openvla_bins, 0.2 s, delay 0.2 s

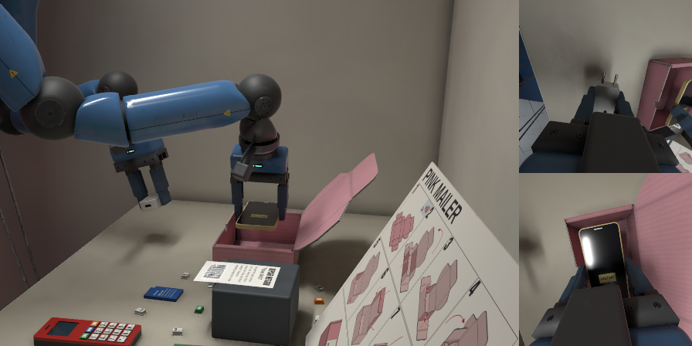R 2 66 1113, 1 85 52, 99 6 -13, 69. L -207 53 1207, 28 94 20, 91 -19 -36, 37. Base. Camera 1233, 3 -97 -24

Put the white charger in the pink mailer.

128 154 134 128 128 128 167 128 128 128 128 128 128 77 128 128 128
